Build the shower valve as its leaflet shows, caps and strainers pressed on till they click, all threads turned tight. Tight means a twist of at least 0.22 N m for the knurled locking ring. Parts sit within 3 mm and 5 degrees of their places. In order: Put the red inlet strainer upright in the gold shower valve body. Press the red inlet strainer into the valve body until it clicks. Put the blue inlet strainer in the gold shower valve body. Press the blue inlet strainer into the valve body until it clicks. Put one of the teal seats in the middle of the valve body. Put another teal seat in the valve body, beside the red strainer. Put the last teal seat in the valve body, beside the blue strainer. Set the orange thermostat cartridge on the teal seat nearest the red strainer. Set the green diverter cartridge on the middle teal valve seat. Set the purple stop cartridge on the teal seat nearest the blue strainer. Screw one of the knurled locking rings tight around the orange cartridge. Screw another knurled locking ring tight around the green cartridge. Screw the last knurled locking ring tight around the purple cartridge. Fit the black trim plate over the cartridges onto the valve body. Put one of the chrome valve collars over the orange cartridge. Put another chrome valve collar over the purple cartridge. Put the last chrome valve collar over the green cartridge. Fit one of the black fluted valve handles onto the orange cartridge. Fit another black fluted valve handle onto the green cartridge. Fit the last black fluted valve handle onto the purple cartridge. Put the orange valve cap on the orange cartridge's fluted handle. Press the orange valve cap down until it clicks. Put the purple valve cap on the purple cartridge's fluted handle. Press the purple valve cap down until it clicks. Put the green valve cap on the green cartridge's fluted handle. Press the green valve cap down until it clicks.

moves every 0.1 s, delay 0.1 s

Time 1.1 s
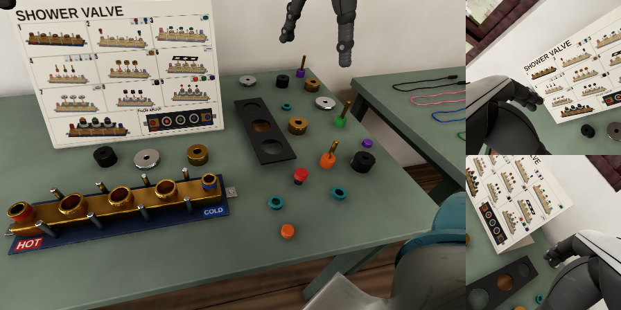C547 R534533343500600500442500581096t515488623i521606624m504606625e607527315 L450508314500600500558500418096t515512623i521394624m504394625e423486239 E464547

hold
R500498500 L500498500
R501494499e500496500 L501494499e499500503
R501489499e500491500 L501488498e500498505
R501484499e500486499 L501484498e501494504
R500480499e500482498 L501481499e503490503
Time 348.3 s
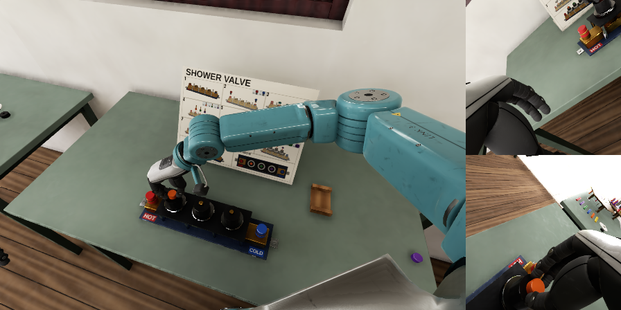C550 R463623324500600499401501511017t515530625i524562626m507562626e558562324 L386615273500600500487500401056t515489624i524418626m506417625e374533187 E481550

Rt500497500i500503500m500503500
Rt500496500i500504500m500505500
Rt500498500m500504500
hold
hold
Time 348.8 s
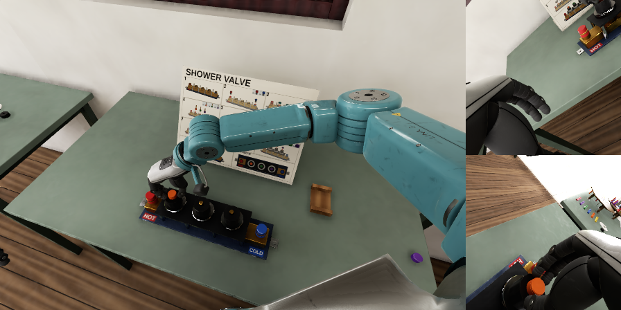C550 R463623324501600499401501511025t515527624i524566626m507567626e558562324 L386615273500600500487500401056t515489624i524418626m506417625e374533187 E481550

R499496500
R498488500
R493485501
R486491501
R485498501501500501500
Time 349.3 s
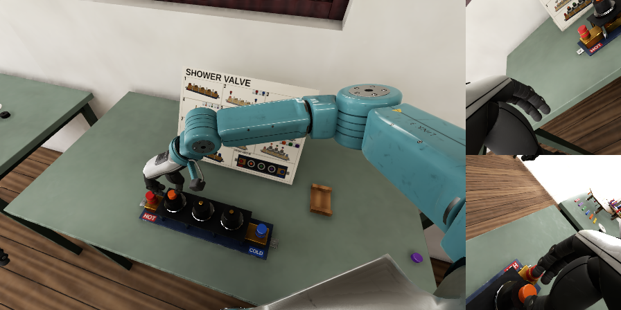C550 R460619325500600499401501511026t515527624i524567626m507568626e556560324 L386615273499600500487500401056t515489624i524418626m506417625e374533187 E481550

R491504500
R498508500
R500509500
R501510500
R501514500
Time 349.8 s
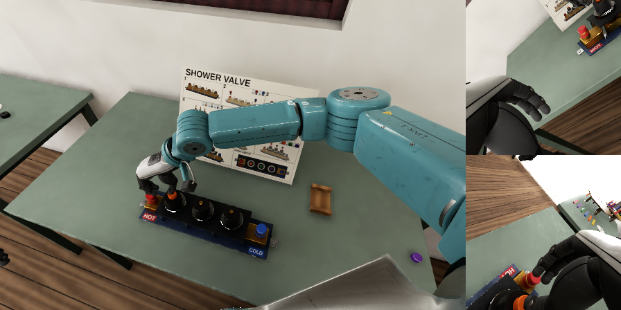C550 R457620325499600501401499511026t515526624i524567626m507568626e553561324 L386615274499600500487500401056t515489624i524418626m506417625e374533187 E481550

R501515500
hold
Rt501501501
hold
hold
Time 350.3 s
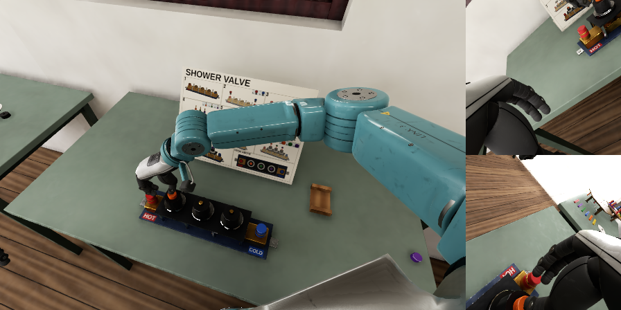C550 R457620325500600501401500511027t514525624i524567626m507568626e553561324 L386615274499600500487500401056t515489624i524418626m506417625e374533188 E481550

R501496500t501497501i500504500m500504500
R504479500500499500500t502496501e506486505
R517468498501496501500
R535472493500492501500t500498500
R547484490500489501500
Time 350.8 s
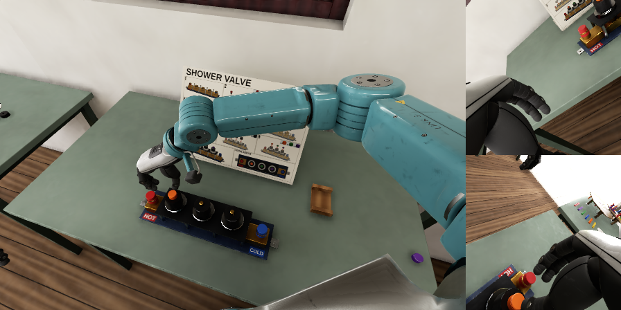C550 R465610323500600501400500505034t516522625i524571626m507572626e561555326 L386615273500600500487500401056t515489624i524418626m506417625e374533187 E481550

R553495490500487500500
R555502489499486500500
R556505489499486500500
R556507489499486499500e548493484
R556508489500486499500
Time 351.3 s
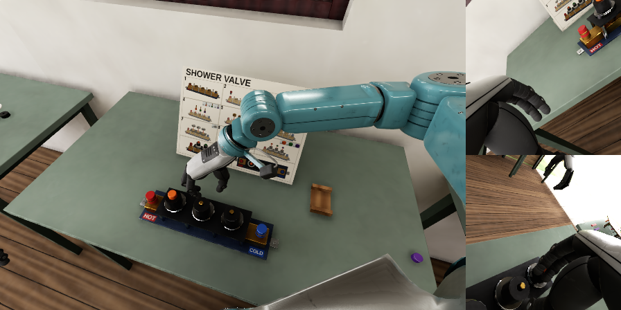C550 R494611318499600501402499480034t516522625i524571626m507572626e588552320 L386615273500600500487500401056t515489624i524418626m506417625e374533187 E481550

R555509489500486499500
R555511489499486499500
R555510489499486500500
R555510489499487499500
R555510489500487499500
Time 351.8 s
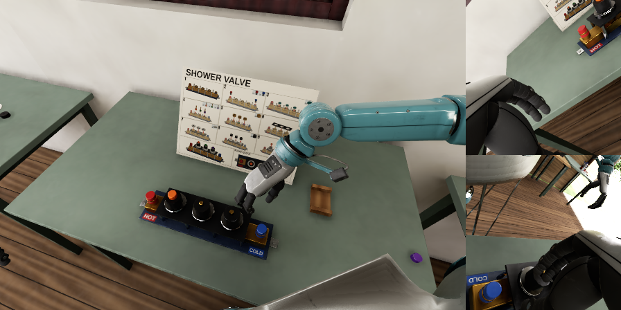C550 R523616312499600501410500457034t516522625i524571626m507572626e610550306 L386616273500600500487500401056t515489624i524418626m506417625e374533187 E481550

R555511490500486499500
R554511490499486499500
R554510490499487499500
R554510490500487500500
R555510490500486500500
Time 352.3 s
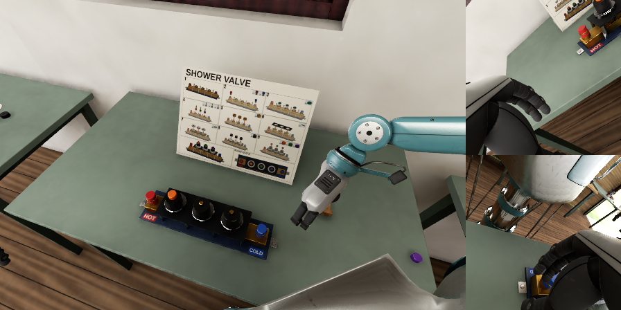C550 R550620307499600500421500438034t516522625i524571626m507572626e622546293 L386616273500600500487500401056t515489624i524418626m506417625e374533187 E481550

R554510489500486499500
R554510490500486499500
R554510490500486499500
R554511490500487499500
R554512490500487499500
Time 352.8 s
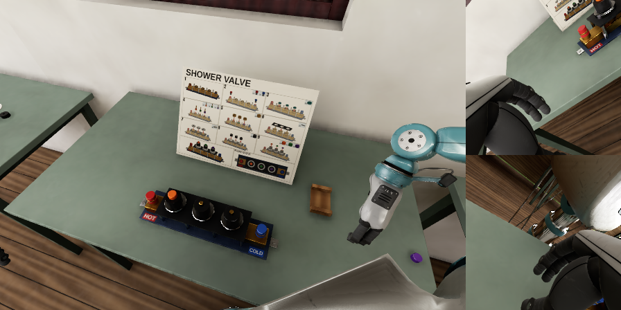C550 R579626301499600500440500420034t516522625i524571626m507572626e629540280 L386616273500600500487500401056t515489624i524418626m506417625e374533187 E481550

R554512490500487499500
R554512490500486500500e505496488
R553513490500486500500e504498490
R550515491500487499500e502500495
R547516491500489499500
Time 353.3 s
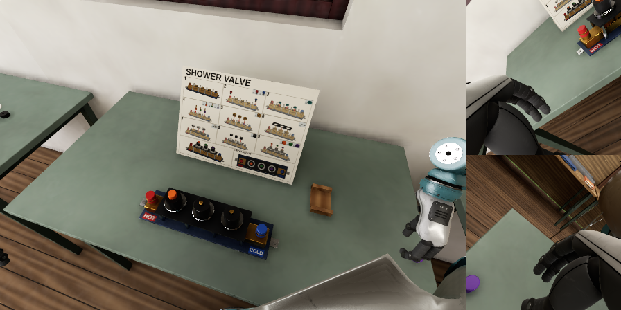C550 R608632295499600500461500408034t516522625i524571626m507572626e632536273 L386615273500600500487500401056t515489624i524418626m506417625e374533187 E481550

R536516493500491499500
R523515496500494499500
R510509498
R503503499500499500500
hold
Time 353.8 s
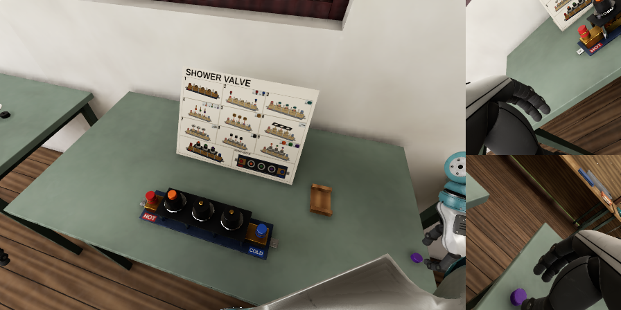C550 R622639293500600500472500404034t516522625i524571626m507572626e631537274 L386615273500600500487500401056t515489624i524418626m506417625e374533187 E481550

hold
R499511501
R499523501501500499500
R499526500
R500523499
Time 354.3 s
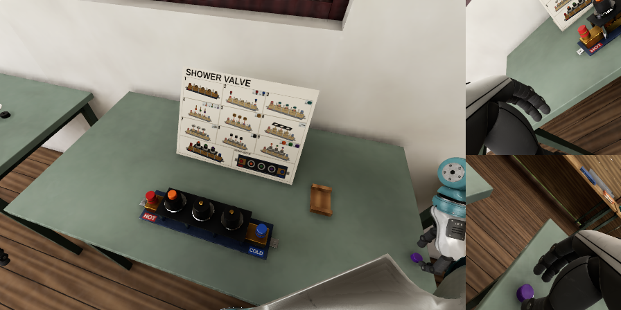C550 R622645293500600500472500404034t516522625i524571626m507572626e630540277 L386615273500600500487500401056t515489624i524418626m506417625e374533187 E481550

R500514500
hold
hold
Rt499505500i500496500m500496500
Rt500508500i500494500m500494500
Ri500494500m500494500
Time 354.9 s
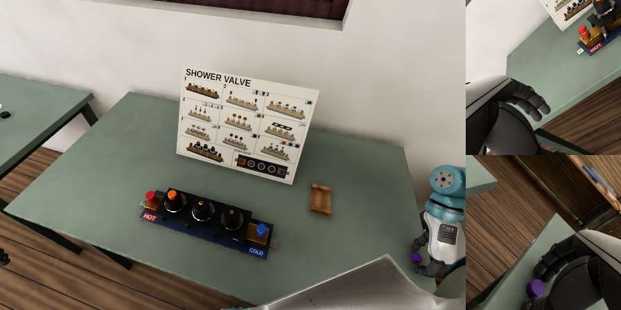C550 R622650293501600501472501404030t515524625i524569626m507570626e629543280 L386615273500600500487500401056t515489624i524418626m506417625e374533187 E481550

Rt500507500i500494500m500494500
Rt500506500i500494500m500494500
Rt500506500i500494500m500494500
Rt500503499i500498499m500498499
Rt500508497i499497498m500497498
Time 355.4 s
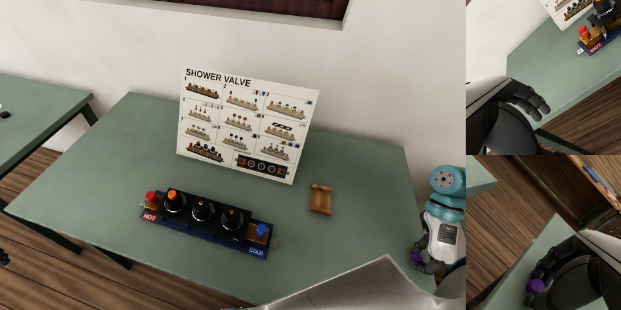C550 R622650293501600501472501404016t515531626i524562626m507562626e629543280 L386615273500600500487500401056t515489624i524418626m506417625e374533187 E481550

Rt501513495i499495498m499496497
Rt501516495i498493498m499494497
R499498500
R496489500500501500500t501513496m500493498
R489480502500503500500
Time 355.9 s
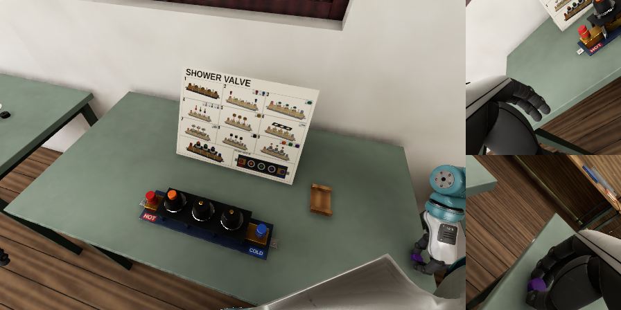C550 R621649293501600501472501404014t515533624i524562625m506562625e629542279 L386615273500600500487500401056t515489624i524418626m506417625e374533187 E481550

R475475504500507500500
R461474506500510500500
R452476508500512501500
R449479509499513501500
R447481509499513501500
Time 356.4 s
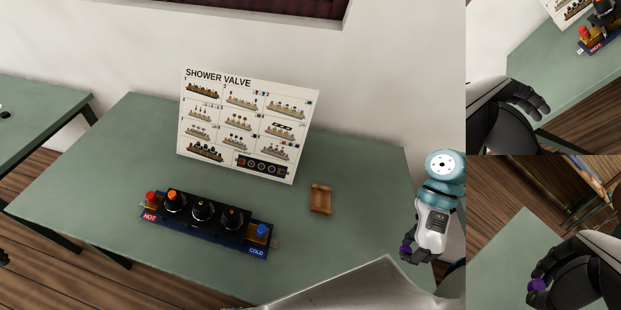C550 R606638295501600501459501409014t515533624i524562625m506562626e631538275 L386615273500600500487500401056t515489624i524418626m506417625e374533187 E481550

R447483508500513500500
R447484508500513500500
R447484508500514501500
R447485508500514501500
R447486508500514501500
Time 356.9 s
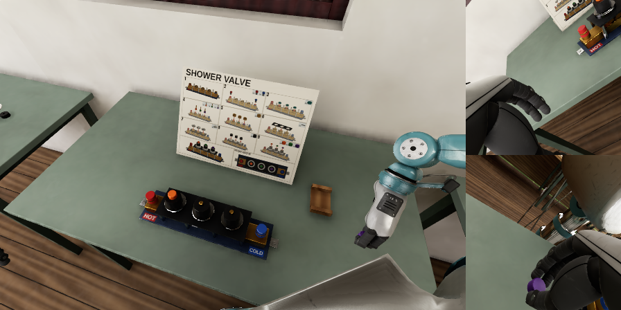C550 R577628300501600500438501422014t515533624i524562625m506562626e629540280 L386615273500600500487500401056t515489624i524418626m506417625e374533187 E481550

R446486509500513501500
R446485509500513500500
R447485508500514500500e484508526
R447486508499514501500e482506528
R446486509500514501500
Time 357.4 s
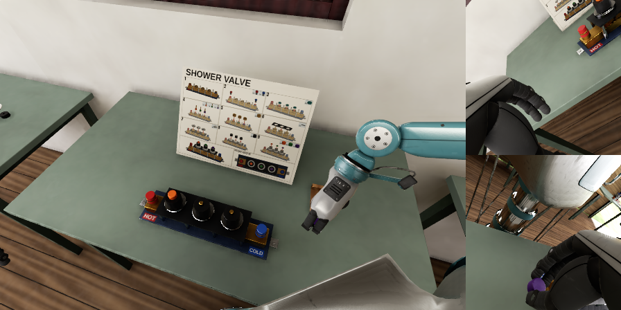C550 R546619305501600500419501441014t515533624i524562625m506562626e621546295 L386615273499600500487500401056t515489624i524418626m506417625e374533187 E481550

R446487508500514501500
R446487508500514501500
R446488509500514500500
R447490508500514500500
R451493508500513501500
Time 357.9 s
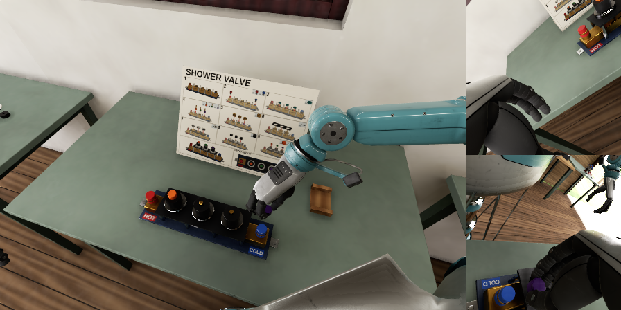C550 R516613310501600500407501463014t515533624i524562625m506562626e604550311 L386615273499600500487500401056t515489624i524418626m506417625e374533187 E481550

R461498506500510501500e471503519
R474503504500507501500
R487503502500504501500
hold
hold
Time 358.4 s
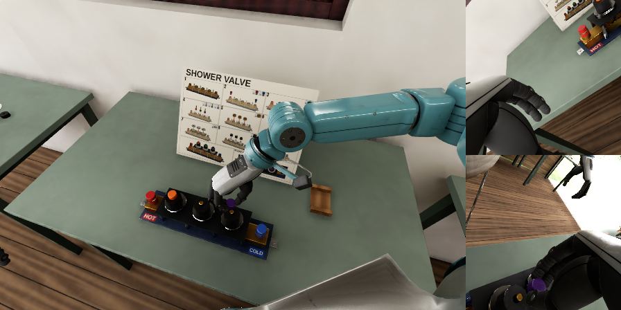C550 R501612312500600500403500476014t515533624i524562625m506562626e595552317 L386616273500600500487500401056t515489624i524418626m506417625e374533187 E481550

hold
R502508501
R503515501
R503517501
R502516500
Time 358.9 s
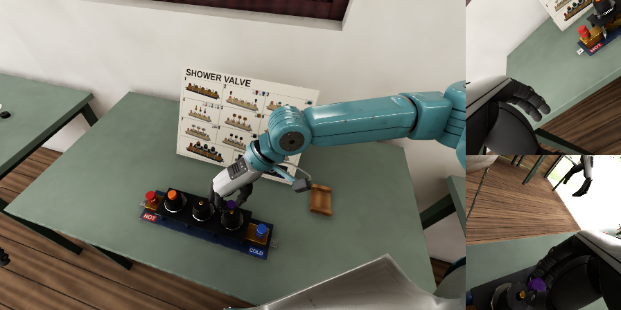C550 R502616312499600500403499477014t515533624i524562625m506562626e595554316 L386616273500600500487500401056t515489624i524418626m506417625e374533187 E481550

R501511500
R501507499
R501504500
R500503501
R499502501
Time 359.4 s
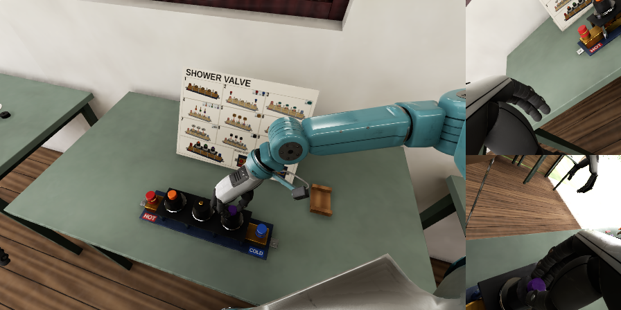C550 R502621312499600500403499477014t515533624i524562625m506562626e595556316 L386616273500600500487500401056t515489624i524418626m506417625e374533187 E481550

R498501500
R499501499
hold
R502500499
R502500500
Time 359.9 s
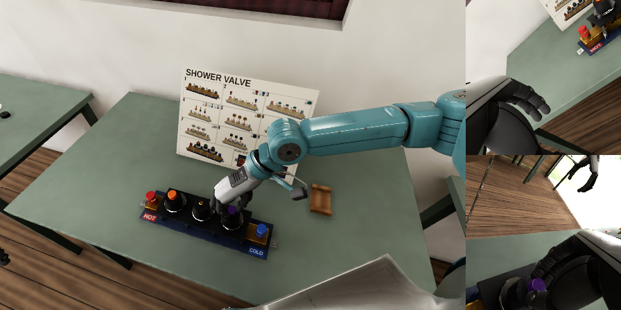C550 R502622312499600500403499476014t515533624i524561625m506562626e594556316 L386616273500600500487500401056t515489624i524418626m506417625e374533187 E481550

R501501501
R501501502
R501502501
R500503500
R500504500
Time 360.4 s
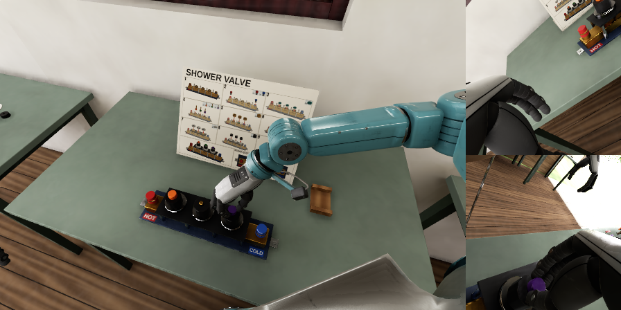C550 R502622313499600500403499476014t515533624i524562625m506562626e595557316 L386616274500600500487500401056t515489624i524418626m506417625e374533187 E481550

R500504500
R501503500
hold
hold
Rt501509497i499494498m500494497
Rt500503499i500498499m500498499
